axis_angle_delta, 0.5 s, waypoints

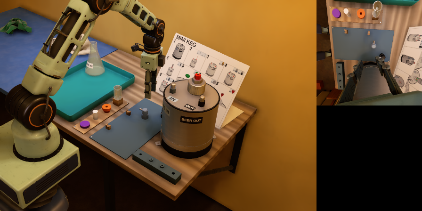R 565 -19 966, 0 0 -100, 95 32 0, 46. Base. Camera -428 -765 1813, 65 46 -60, 60 -79 5

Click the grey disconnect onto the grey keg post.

position: 2.3 4.1 -8.7; rotation: 0.00 -0.02 -1.00 19.7
base: 0.0 0.0 0.0
